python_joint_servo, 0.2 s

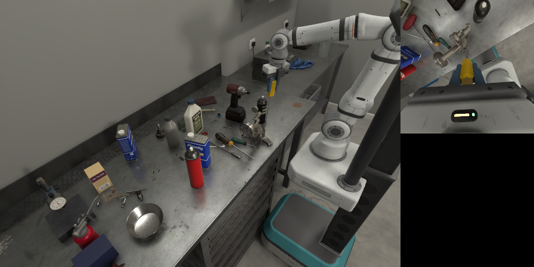R joints -11 -16 120 1 73 -142, 357 62 316, 5 2 -100, -45 -89 -4, 25. Torso joints 526. Base. Camera -59 950 853, 56 -53 -64, -74 -67 -10
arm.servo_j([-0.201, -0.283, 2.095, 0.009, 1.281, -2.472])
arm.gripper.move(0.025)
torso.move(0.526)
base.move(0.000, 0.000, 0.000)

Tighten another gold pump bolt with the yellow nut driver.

arm.servo_j([-0.196, -0.284, 2.096, 0.010, 1.280, -2.486])
arm.gripper.move(0.015)
